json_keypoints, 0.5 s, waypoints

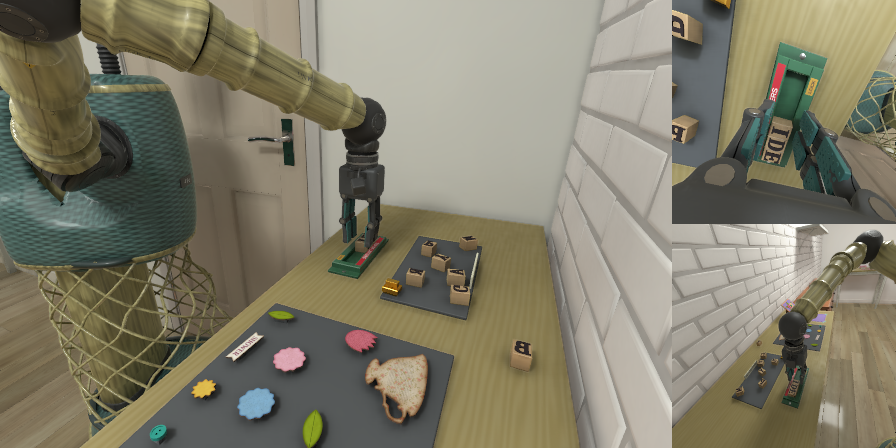R 715 -244 55, -1 0 -100, -94 34 1, 36. Base. Camera 739 -929 355, -10 92 -38, 99 11 -1
{"arm": {"points": [715.6, -243.7, 175.0, 741.0, -253.1, 54.8, 688.1, -234.1, 55.3]}, "base": [0.0, 0.0, 0.000]}

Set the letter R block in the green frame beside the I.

{"arm": {"points": [762.0, -284.8, 193.1, 787.4, -294.3, 72.9, 734.6, -275.1, 73.3]}, "base": [-0.1, 0.0, 0.000]}
